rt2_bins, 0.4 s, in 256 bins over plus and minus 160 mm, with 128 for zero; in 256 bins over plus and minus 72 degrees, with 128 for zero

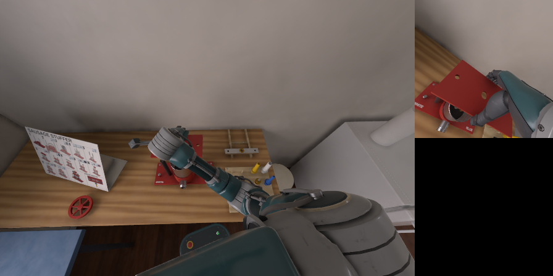R 463 -10 300, -1 -1 -100, 95 -32 0, 96, tips 15 -4 125, 21 114 118, 5 114 120, -12 113 118, -28 110 98. Base. Camera 121 -25 839, 53 -19 -83, -33 -94 0

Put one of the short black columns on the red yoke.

0 126 134 116 128 127 129 22 128 128 128 128 128 128 128 128 128 128 128 128 128 128 128 128 128 128
